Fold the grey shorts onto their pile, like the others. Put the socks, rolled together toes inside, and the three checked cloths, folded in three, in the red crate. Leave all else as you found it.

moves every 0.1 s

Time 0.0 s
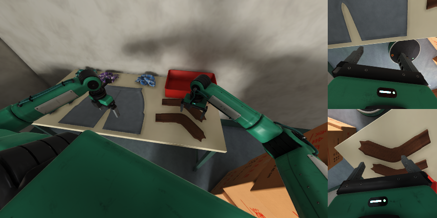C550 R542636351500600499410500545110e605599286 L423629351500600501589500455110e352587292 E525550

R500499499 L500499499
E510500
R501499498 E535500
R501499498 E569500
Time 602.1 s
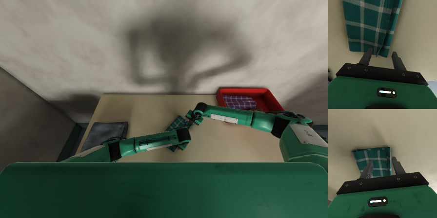C555 R550698353489599508578514439057e623605298 L518699313489599508578513439060e433646289 E500554

R496504493495500493500 L503504503495500493500
R497503495497500495500 L502503502497500495500
hold
L500500499
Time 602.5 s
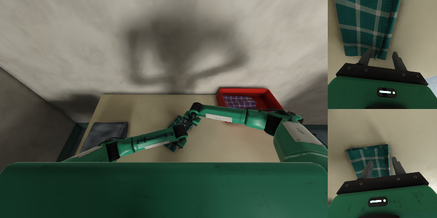C555 R549700351497600503579504438057e620606301 L519700314497600503578504438063e431646288 E500554

hold
hold
hold
hold
R499501499 L499501499
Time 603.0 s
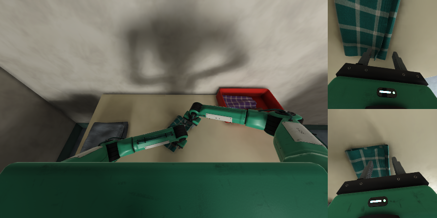C555 R549700351497600503579504438057e620606301 L519700314497600503578504438063e431646288 E500554

R499503499e497499503 L498503499
R499505498 L497505500
R498507498 L497507500
R498510498 L498509500
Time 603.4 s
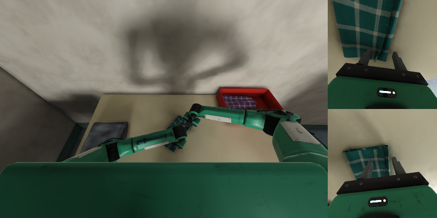C555 R549703351497600503579504438057e619607301 L518703314497600503578504438063e431646287 E500554

R498510498 L498509499
R499509498 L498509499
R499508499 L499508499
R499506499 L500506499
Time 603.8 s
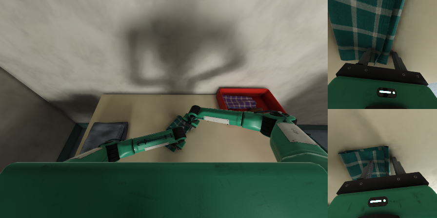C555 R549708351497600503579504438057e617609301 L518707314496600503578504438063e431647286 E500554

R500504499 L499504499
hold
hold
R498502500499500500493 L498502501499500500491
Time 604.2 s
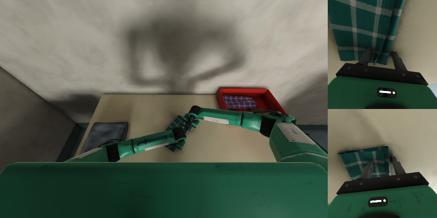C555 R549708351497600503578504438057e617609302 L518708314497600503578504438061e431647286 E500554

R497502501500500500485 L496502502499500500482
R496502502 L495502502500500500500
R497501501500500500490 L495503501500500500490
R496501502 L495503502
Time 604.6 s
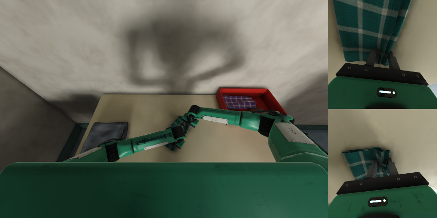C555 R548708353496600503578505438032e616610302 L517708316496600503578505438035e430647287 E500554

R496502501499500500490 L495503502499500500490
R496502501500500500490 L494503502500500500490
R497502501500500499493 L495503502500500500490
R497502501 L494503502
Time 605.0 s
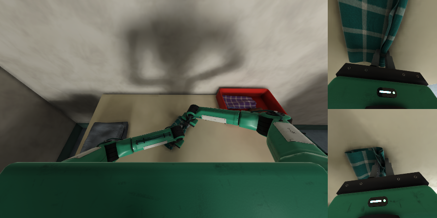C555 R546708354497600503578505438016e614610303 L516707317496600503578505438016e429647287 E500554

R497502501499500500492 L494503502500500500492
R496502501 L493503503
R496502501500500500493 L494503503500500500494
R496502502500500499493 L494503502499500500494
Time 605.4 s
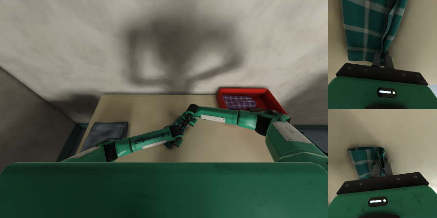C555 R545708355496600503578505438012e613610304 L514707318497600503578504438012e428646288 E500554

R496502502500500500494 L494503502500499500494
R497502501500500500494 L495503501500499500494
R499502499500500500494 L497503500500500500495
hold
hold
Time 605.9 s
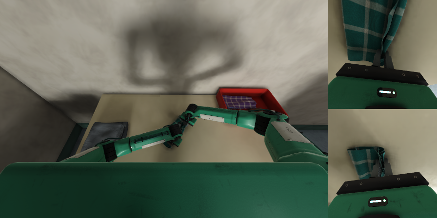C555 R545708355496600503578505438012e613610304 L514707319497600502578504438011e427646288 E500554

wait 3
R499500499 L497501500
R498496500 L496497500
R497489501 L495491501
R496482502 L494484502
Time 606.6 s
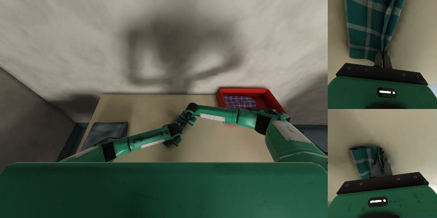C555 R544705355496600503578505438009e613610304 L512705319497600503578504438005e426646287 E500554

R494477502 L493478503e494494510
R492475503 L493476503
R490475505 L491476505
R489475506500501500500e496489510 L490476506500501500500
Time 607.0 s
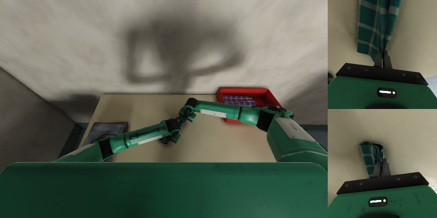C555 R541694357496600503578505438005e614606306 L509695321497600503578504438005e423643291 E500554

R488476506500501500490 L488476506
R489477506500501500500 L488476507500501501500
R490477506500501500500 L488477508500502501500
R493477506500502500500 L488478508
